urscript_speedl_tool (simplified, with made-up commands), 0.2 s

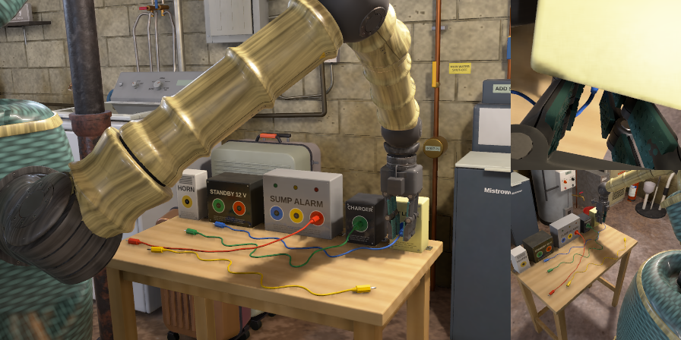R 308 445 1297, 1 100 2, 86 0 -52, 21. Camera 507, -1 22 98, 100 5 0

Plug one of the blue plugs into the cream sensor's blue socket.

speedl(in_tool([0.000, 0.000, 0.000, 0.00, 0.00, 0.00]), a=5)
rq_move(189)
